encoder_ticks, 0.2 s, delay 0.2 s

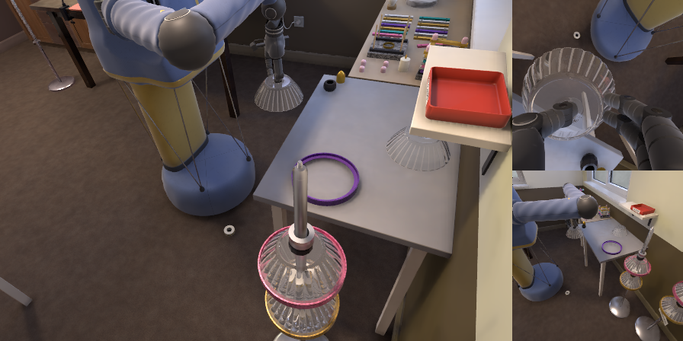R joints 99 29 -89 131 -80 14 63, 510 1 851, -11 13 -98, -64 75 17, 32, tips 0 -36 176, 15 19 178, -15 19 178. Torso joints 525. Base. Camera 1082 -972 1500, -42 56 -71, 85 51 -10
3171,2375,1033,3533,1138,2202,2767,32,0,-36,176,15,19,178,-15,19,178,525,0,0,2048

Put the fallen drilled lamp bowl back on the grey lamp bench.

3259,2352,903,3422,1242,2224,2745,17,0,-29,175,15,13,176,-15,13,176,525,0,0,2048
